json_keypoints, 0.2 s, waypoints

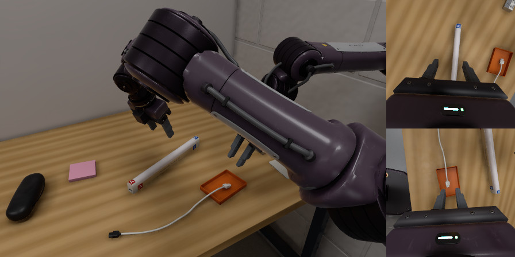R 430 224 111, 17 32 -93, 92 29 26, 24. L 615 381 124, 22 -34 -91, -84 -54 0, 60. Camera -73 512 541, 81 -27 -51, -32 -95 -1
{"right": {"points": [410.1, 185.4, 222.6, 409.9, 217.4, 104.9, 450.4, 230.0, 116.5]}, "left": {"points": [588.7, 422.2, 233.6, 581.0, 359.3, 124.1, 648.5, 402.8, 123.8]}}

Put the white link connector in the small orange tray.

{"right": {"points": [410.5, 184.6, 227.6, 409.9, 216.3, 109.8, 450.4, 229.0, 121.2]}, "left": {"points": [589.2, 422.3, 233.5, 581.4, 359.4, 124.0, 649.0, 402.9, 123.7]}}
